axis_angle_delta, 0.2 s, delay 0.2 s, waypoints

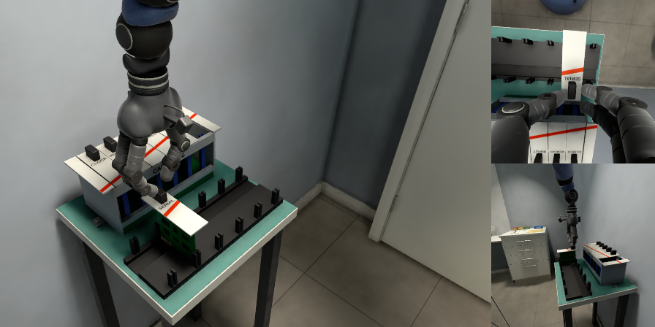R 734 70 168, 1 3 -100, 6 100 3, 23, tips 0 -24 177, 15 22 178, -15 22 178. Camera 275 429 652, 46 -63 -62, -79 -62 4

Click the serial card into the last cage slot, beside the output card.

position: 0.0 -0.1 -1.5; rotation: 0.47 0.87 0.13 0.1; gripper: 2.3; thumb: 0.0 0.0 0.0; index: 0.0 0.0 0.0; middle: 0.0 0.0 0.0
